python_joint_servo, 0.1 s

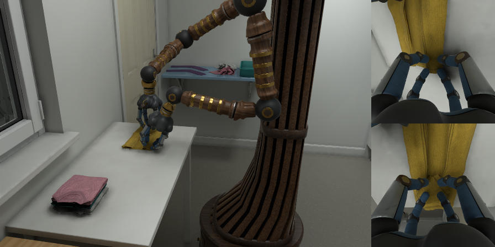R joints 21 60 -107 91 58 -76 124, 568 37 846, 0 0 -100, 70 -71 0, 38, tips 0 -29 179, 29 0 179, 0 29 179, -29 0 179. L joints -5 -19 0 119 -1 -73 49, 520 215 828, 45 -1 -89, -64 -70 -32, 37, tips 0 29 179, 28 0 179, 0 -28 179, -29 0 179. Torso joints 510. Base. Camera 82 1592 1521, 17 -91 -38, -98 -18 -1
right.servo_j([0.374, 1.042, -1.868, 1.589, 1.012, -1.321, 2.161])
right.gripper.move(0.038)
right.move_thumb(0.000, -0.029, 0.179)
right.move_index(0.029, 0.000, 0.179)
right.move_middle(0.000, 0.029, 0.179)
right.move_ring(-0.029, 0.000, 0.179)
left.servo_j([-0.083, -0.326, 0.005, 2.069, -0.026, -1.270, 0.855])
left.gripper.move(0.037)
left.move_thumb(0.000, 0.029, 0.179)
left.move_index(0.028, 0.000, 0.179)
left.move_middle(0.000, -0.028, 0.179)
left.move_ring(-0.029, 0.000, 0.179)
torso.move(0.510)
base.move(0.000, 0.000, 0.000)

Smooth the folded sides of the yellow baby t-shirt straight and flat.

right.servo_j([0.368, 1.040, -1.863, 1.611, 1.008, -1.339, 2.184])
right.move_thumb(0.000, -0.028, 0.179)
right.move_index(0.028, 0.000, 0.179)
right.move_ring(-0.030, 0.000, 0.180)
left.servo_j([-0.083, -0.327, 0.005, 2.063, -0.028, -1.263, 0.856])
left.gripper.move(0.040)
left.move_thumb(0.000, 0.032, 0.180)
left.move_ring(-0.033, 0.001, 0.180)
